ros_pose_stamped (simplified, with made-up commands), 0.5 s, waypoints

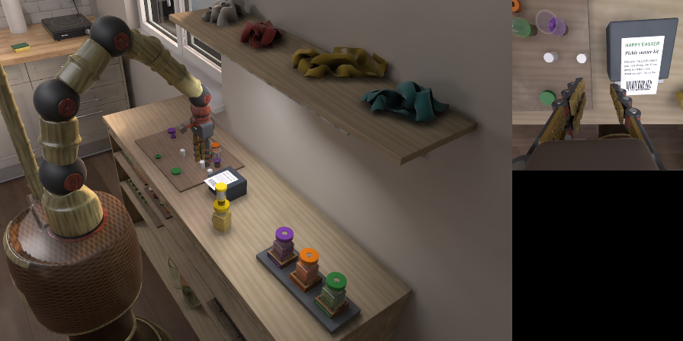R 558 92 137, 0 -1 -100, -1 -100 1, 42. Base. Camera -130 -1107 1112, 50 63 -60, 79 -61 2
pose: {position: {x: 0.5581, y: 0.0921, z: 0.1366}, orientation: {x: 1.000, y: -0.004, z: 0.001, w: 0.003}}
gripper: {position: 0.0417}
base: {forward: 0.0000, left: 0.0000, turn_left: 0.000}

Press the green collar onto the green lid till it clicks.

pose: {position: {x: 0.5078, y: 0.2914, z: 0.1160}, orientation: {x: 1.000, y: -0.004, z: -0.001, w: -0.002}}
base: {forward: 0.0001, left: 0.0000, turn_left: 0.000}
